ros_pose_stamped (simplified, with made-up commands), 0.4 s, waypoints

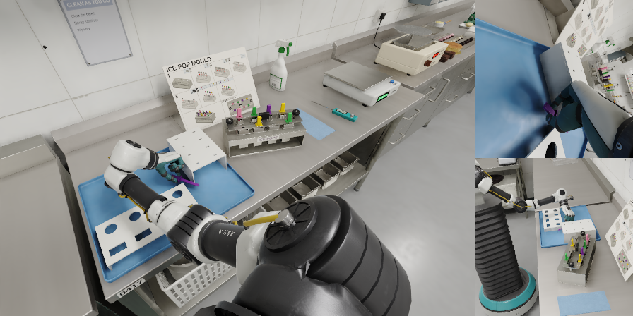R 511 -412 938, -33 -9 -94, 26 -97 0, 4, tips 15 34 124, 15 61 126, 6 44 66, -10 42 59, -21 41 53. Base. Head -58 44. Camera 36 -73 1563, 38 -60 -70, -84 -54 0
pose: {position: {x: 0.5110, y: -0.4123, z: 0.9380}, orientation: {x: 0.977, y: 0.130, z: -0.170, w: 0.022}}
gripper: {position: 0.0037}
thumb: {thumb_x: 0.0151, thumb_y: 0.0337, thumb_z: 0.1242}
index: {index_x: 0.0154, index_y: 0.0606, index_z: 0.1259}
middle: {middle_x: 0.0065, middle_y: 0.0443, middle_z: 0.0657}
ring: {ring_x: -0.0100, ring_y: 0.0420, ring_z: 0.0585}
little: {little_x: -0.0213, little_y: 0.0406, little_z: 0.0532}
base: {forward: 0.0000, left: 0.0000, turn_left: 0.000}
head: {pan: -1.005, tilt: 0.773}

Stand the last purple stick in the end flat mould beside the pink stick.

pose: {position: {x: 0.5101, y: -0.4061, z: 0.9624}, orientation: {x: 0.977, y: 0.130, z: -0.170, w: 0.022}}
gripper: {position: 0.0000}
thumb: {thumb_x: 0.0161, thumb_y: 0.0403, thumb_z: 0.1223}
index: {index_x: 0.0164, index_y: 0.0541, index_z: 0.1244}
middle: {middle_x: 0.0065, middle_y: 0.0444, middle_z: 0.0664}
ring: {ring_x: -0.0101, ring_y: 0.0421, ring_z: 0.0591}
little: {little_x: -0.0208, little_y: 0.0405, little_z: 0.0534}
